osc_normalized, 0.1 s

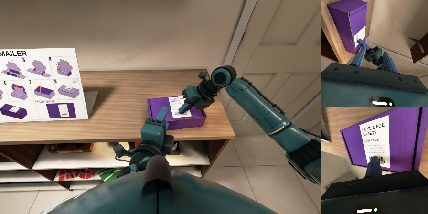R 491 -94 83, 9 51 -86, 21 -85 -49, 0. L 375 -18 183, 93 -30 -21, 23 2 97, 50. Base. Head -1 48. Camera 108 -1 527, 67 -1 -74, -1 -100 0

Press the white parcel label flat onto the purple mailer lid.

[-0.001, 0.002, 0.005, 0.000, 0.000, 0.000, 1.00, 0.000, 0.000, 0.000, 0.000, 0.000, 0.000, 0.09, 0.000, 0.000, 0.000, 0.000, 0.000]
